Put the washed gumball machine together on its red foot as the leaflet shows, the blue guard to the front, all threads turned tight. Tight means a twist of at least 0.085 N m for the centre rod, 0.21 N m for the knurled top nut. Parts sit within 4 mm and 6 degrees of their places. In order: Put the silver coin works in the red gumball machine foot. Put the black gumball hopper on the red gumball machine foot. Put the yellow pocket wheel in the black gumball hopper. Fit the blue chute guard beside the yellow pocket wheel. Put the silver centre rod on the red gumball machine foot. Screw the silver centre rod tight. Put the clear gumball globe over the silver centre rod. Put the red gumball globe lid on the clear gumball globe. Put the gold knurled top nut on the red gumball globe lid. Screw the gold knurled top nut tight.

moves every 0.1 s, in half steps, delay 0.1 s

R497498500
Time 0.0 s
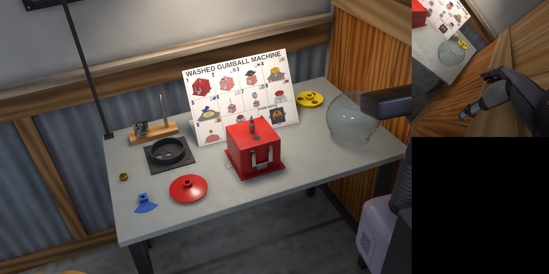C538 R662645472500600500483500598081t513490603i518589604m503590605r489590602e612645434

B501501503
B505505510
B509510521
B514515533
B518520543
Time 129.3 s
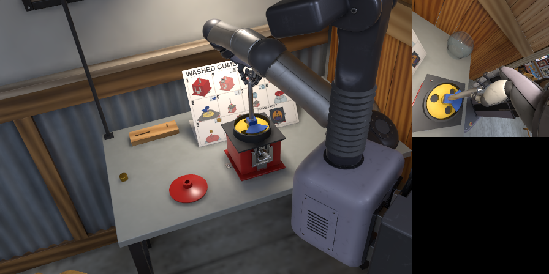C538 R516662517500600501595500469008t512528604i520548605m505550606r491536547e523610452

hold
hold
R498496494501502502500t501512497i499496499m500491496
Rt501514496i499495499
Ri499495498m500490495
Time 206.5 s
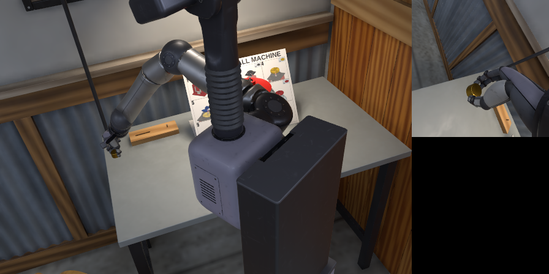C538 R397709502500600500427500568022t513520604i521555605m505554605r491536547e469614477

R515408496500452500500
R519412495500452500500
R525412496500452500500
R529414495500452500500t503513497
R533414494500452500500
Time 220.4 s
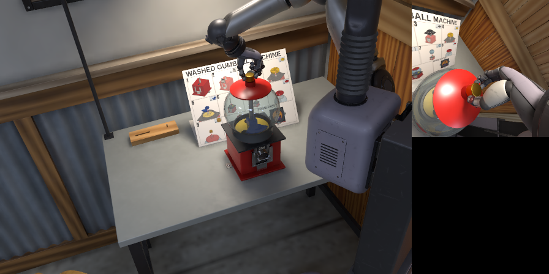C538 R517656516500600500589500545026t513518604i520559606m505555605r491536547e564585492

R499498498500386500500t500499500m501507499e576482509
R500498497500366500500m501504500r500499505
R501498494500360500500i499500500m501500500r500499504e616512551
R501500494500358500500t499501500m500499500r500499504e632550587
R499500496500360500500e637594613
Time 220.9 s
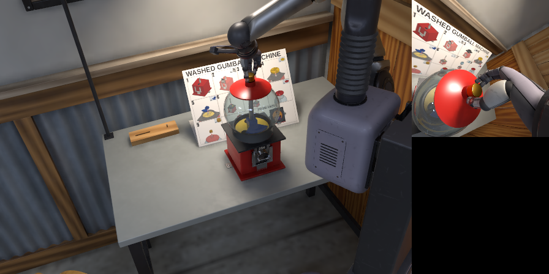C538 R517656516500600500530500596035t513516604i520562606m506563605r491534553e579582494

R499500498500360503500e636624612
R500498500500360503500e627636591
R503498500501360502500
R502498499501360502500
R500498500501362502500
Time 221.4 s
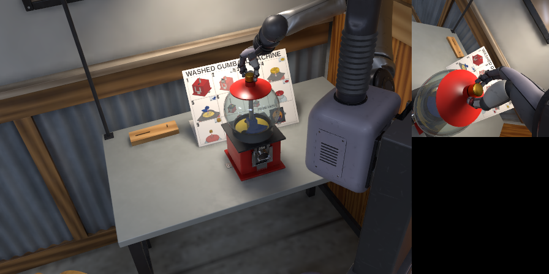C538 R517656516500600499434501575034t512516604i520562606m505562605r491534555e606605514

R500498500501362502500
R498498501501364502500
R500500500501364502500
R498500501501362502500
R499498498501360502500
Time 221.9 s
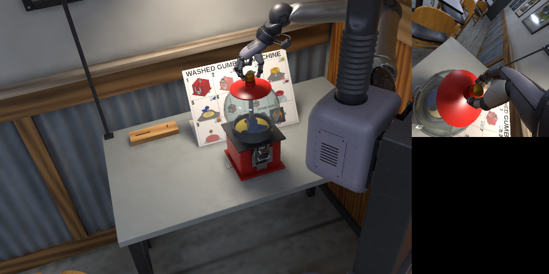C538 R517656516501600499401501485034t512516604i520562606m505563605r491534555e613619519

R498498497500358503500
R498498497500358503500
R498498497498356501500e386496516
R498498497498356501500
R498500497500358500500
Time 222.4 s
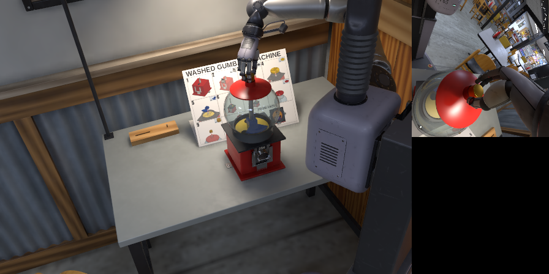C538 R517656516500600500460500408034t512516604i520562606m505562605r491534555e595617523

R499500498500358500500
R499500498500358500500e400476477
R500498497500360500500e414452461
R499496496500382500500e436438454
R499496496500410500500e458442456
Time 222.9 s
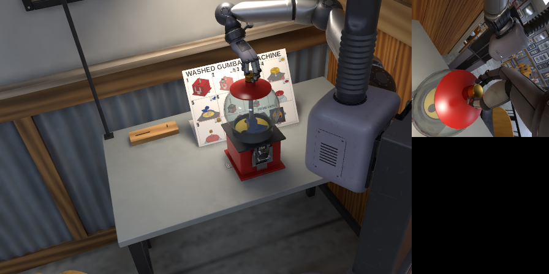C538 R517657516500600500559500419034t512516604i520562606m505562605r491534555e572614521

R500496497500446500500
hold
hold
hold
hold
